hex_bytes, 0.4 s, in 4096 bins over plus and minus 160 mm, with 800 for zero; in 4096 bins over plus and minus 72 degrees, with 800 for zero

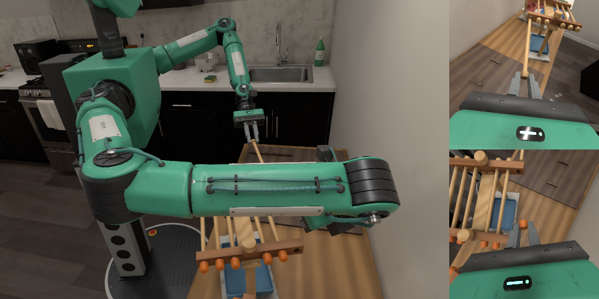R 148 433 419, -18 83 53, 93 -3 37, 17. L 67 472 855, 8 54 -84, -100 0 -10, 17. Base. Camera 1504, -4 51 86, 100 8 0

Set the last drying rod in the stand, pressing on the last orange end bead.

5D059B6CF730903937FFF8038037FE800800800FFF800800800
